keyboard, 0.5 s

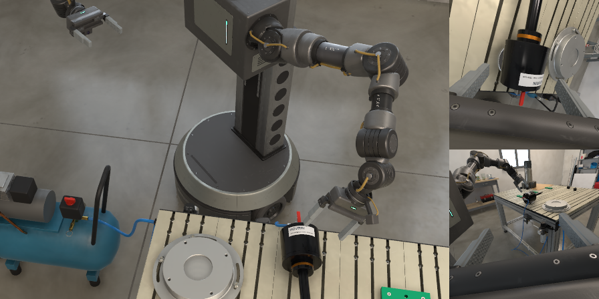R -361 1230 1479, 71 7 -70, -69 -13 -71, 110. L 287 1349 850, -52 82 -24, -85 -53 3, 110. Camera 2277, 1 77 64, 100 -2 0

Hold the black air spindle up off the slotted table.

L> a32 f45 s10 q2
